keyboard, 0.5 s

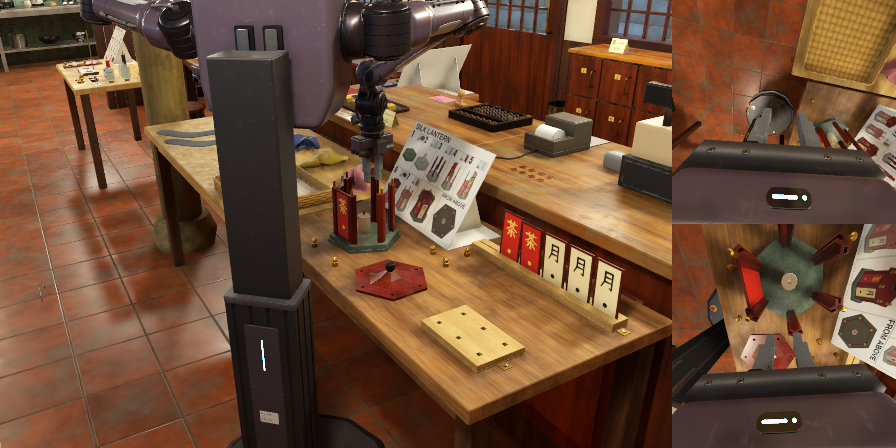R 81 602 1637, 0 100 0, 84 0 55, 26. L -358 424 1791, 1 100 0, 82 0 57, 36. Base. Camera 826, -1 41 91, 100 4 0

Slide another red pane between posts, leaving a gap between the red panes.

R> d108 f10 s37 e1
